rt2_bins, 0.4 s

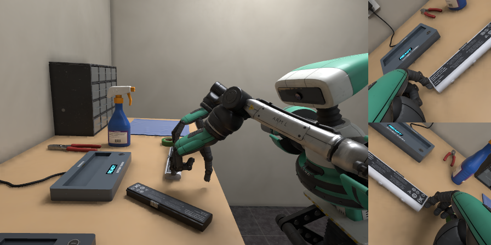R 546 -125 30, 2 8 -100, 100 7 3, 76, tips 15 2 125, 31 94 125, 4 92 125, -12 92 122, -27 94 108. L 563 123 30, -2 -8 -100, -97 24 0, 49, tips 15 -3 124, 23 -90 126, 6 -44 75, -10 -40 66, -21 -39 59. Camera 611 629 278, -5 -97 -22, -100 5 5

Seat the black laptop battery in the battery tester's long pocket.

0 123 119 167 125 129 125 55 128 128 128 120 125 129 128 128 128 128 128 128 128 128 128 134 138 153 130 127 154 184 128 119 122 124 136 122 129 128 127 128 128 128 128 127 128
